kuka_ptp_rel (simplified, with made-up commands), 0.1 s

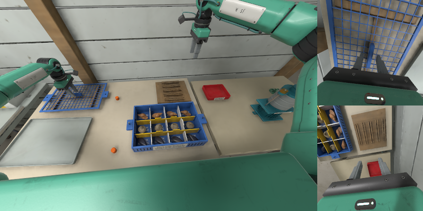R joints 111 37 -100 78 -75 95 -49, 677 -246 303, 1 0 -100, 100 1 1, 50. L joints 83 53 -91 61 -90 82 -82, 694 525 56, 0 0 -100, -100 0 0, 38. Torso joints 592. Base. Camera 128 -6 577, 61 -6 -79, -9 -100 0

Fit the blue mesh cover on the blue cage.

L: PTP_REL {A1 -0.27, A2 -0.05, A3 -0.02, A4 -0.06, A5 -0.02, A6 -0.29, A7 -0.01}
